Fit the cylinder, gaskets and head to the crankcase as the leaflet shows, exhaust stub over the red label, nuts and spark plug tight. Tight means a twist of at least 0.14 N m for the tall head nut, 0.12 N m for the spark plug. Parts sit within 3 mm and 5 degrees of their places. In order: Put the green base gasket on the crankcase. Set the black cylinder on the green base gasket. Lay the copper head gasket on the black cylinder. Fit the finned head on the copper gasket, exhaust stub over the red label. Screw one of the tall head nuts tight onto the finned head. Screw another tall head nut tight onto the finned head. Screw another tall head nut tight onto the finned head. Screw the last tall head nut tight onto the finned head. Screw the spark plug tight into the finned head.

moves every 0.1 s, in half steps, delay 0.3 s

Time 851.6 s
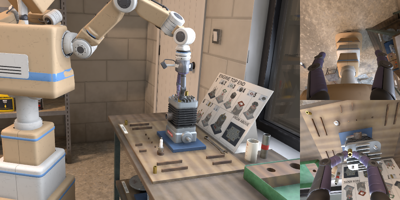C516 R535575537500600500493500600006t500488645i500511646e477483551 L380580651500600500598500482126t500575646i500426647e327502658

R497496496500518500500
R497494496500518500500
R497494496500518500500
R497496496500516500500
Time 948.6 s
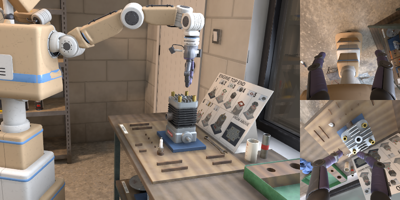C516 R538560536501600501515499599037t500473646i500526646e478492550 L368580641500600500598500481126t500575646i500426647e316502648

R444604444497398501500
R451606448497400501500
R461608455500404500500
R467608464500408500500
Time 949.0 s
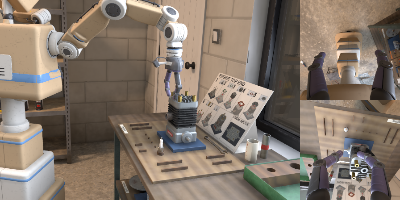C516 R524574525501600501454500589036t500474646i500526646e468488533 L369580641500600500598500481126t500575646i500426647e316501648

R479592477498426499500
R486574488498444499500
R493538496499470497500
hold
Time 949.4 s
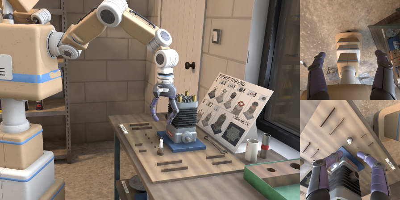C516 R516599516500600500407500536036t500474646i500526646e467497524 L369580641500600500598500481126t500575646i500426647e316502648

R498496499
R499496497500500500500
hold
hold
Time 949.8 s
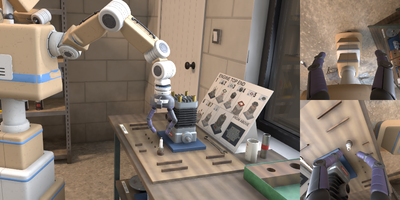C516 R516604516501600500403501523036t500474646i500526646e468499523 L369580641500600500598500481126t500575646i500426647e316502648

hold
hold
R498496499
R500498500
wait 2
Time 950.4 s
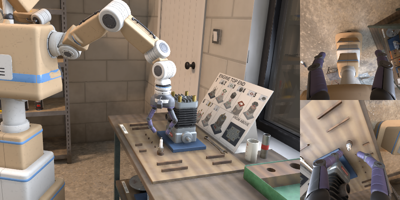C516 R516604516500600500403500523036t500474646i500526646e468499524 L369580641500600500598500481126t500575646i500426647e316501648

hold
R498514499
R498532499
R500546500
R500550500
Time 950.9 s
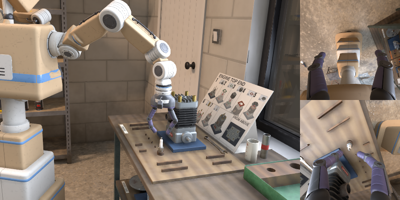C516 R516605516500600500403500523036t500474646i500526646e469499524 L369580641500600500598500481126t500575646i500426647e316501648

R498550499
R498542499
R498532499
R498522499
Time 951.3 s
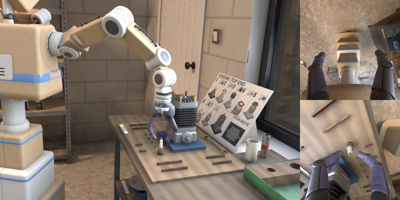C516 R517614516500600500403500523036t500474646i500526646e472506523 L369580641500600500598500481126t500575646i500426647e316502648

hold
R496500498
hold
hold
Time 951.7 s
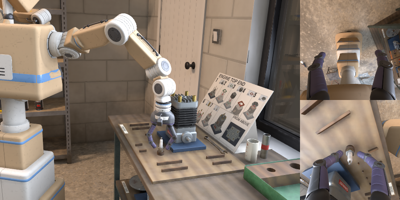C516 R517622516500600500403500523036t500474646i500526646e474511523 L369580641500600500598500481126t500575646i500426647e316502648

R498498499t500506500i500495500
hold
Rt500506500
Rt500506500i500495500
Rt500506500
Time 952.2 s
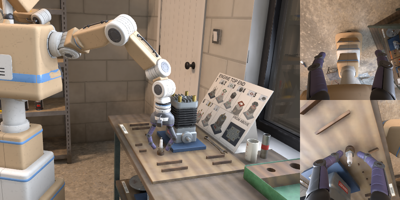C516 R517622516500600500403500523031t500477646i500524646e474512523 L369580641500600500598500481126t500575646i500426647e316502648

Rt500506500i500496500
Rt500501499i500495500
Rt500502499i500499500
Rt500507497i500492497
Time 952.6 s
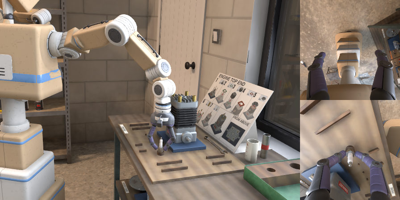C516 R517622516500600500403500523020t500483646i500519646e474512523 L369580641500600500598500481126t500575646i500426647e316501648

Rt500513495i500485494
Rt500515494i500481492
hold
Ri500481492
